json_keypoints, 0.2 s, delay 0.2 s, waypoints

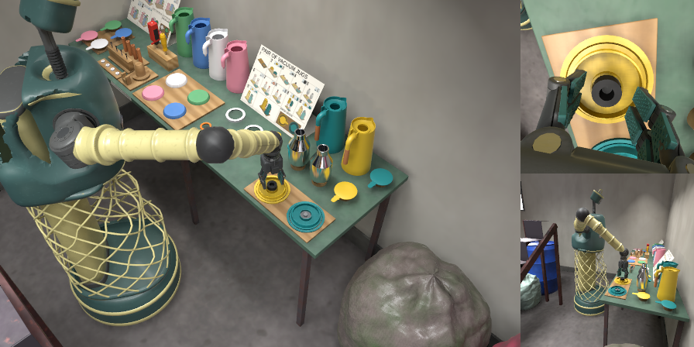R 759 -161 70, 1 0 -100, 99 12 1, 66. Base. Camera 471 -1505 1665, 12 65 -75, 98 -19 -1
{"arm": {"points": [757.6, -161.0, 189.6, 716.6, -166.4, 69.1, 801.6, -156.1, 70.1]}, "base": [0.0, 0.0, 0.000]}

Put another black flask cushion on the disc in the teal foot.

{"arm": {"points": [732.6, -135.1, 209.1, 691.0, -141.4, 88.8, 775.9, -129.8, 89.4]}}
